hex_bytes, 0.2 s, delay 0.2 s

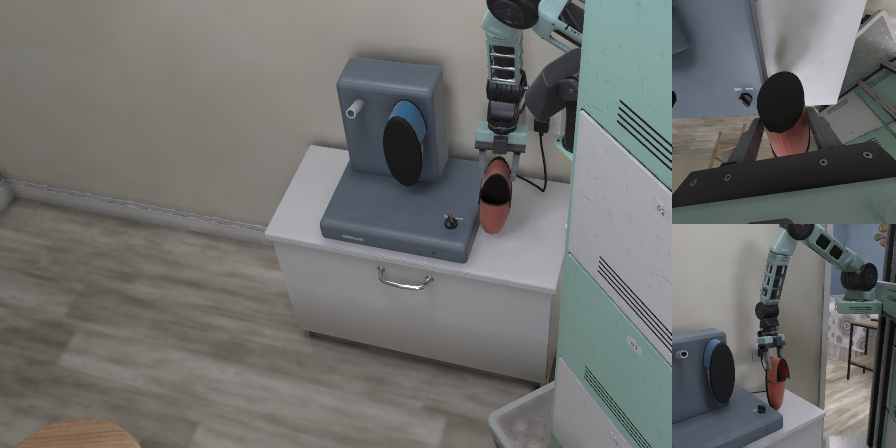R 164 1478 1421, -12 96 -24, 98 7 -20, 60. Camera 1686, -11 74 66, 99 14 0

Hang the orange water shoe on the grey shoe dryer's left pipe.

7266E87148408C15297D7
